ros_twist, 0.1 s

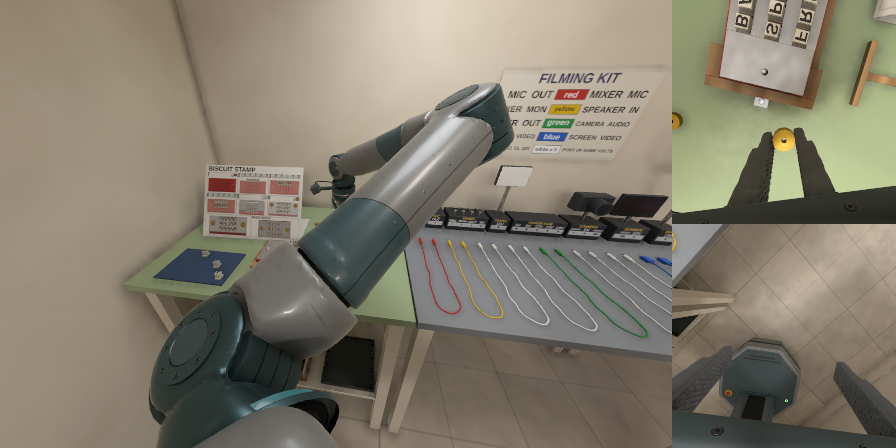R 513 -96 257, 0 0 -100, 0 -100 0, 128. L 434 608 90, 0 1 -100, 29 96 1, 26. Base. Head 60 31. Camera 101 78 532, 43 74 -51, 86 -50 0

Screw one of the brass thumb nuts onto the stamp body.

right_twist: {linear: {x: 0.000, y: 0.000, z: 0.000}, angular: {x: 0.00, y: 0.00, z: 0.00}}
right_gripper: {position: 0.128}
left_twist: {linear: {x: -0.085, y: 0.014, z: 0.017}, angular: {x: -0.02, y: 0.01, z: 2.08}}
left_gripper: {position: 0.000}
cmd_vel: {linear: {x: 0.000, y: 0.000}, angular: {z: 0.00}}
head: {pan: 0.00, tilt: 0.00}
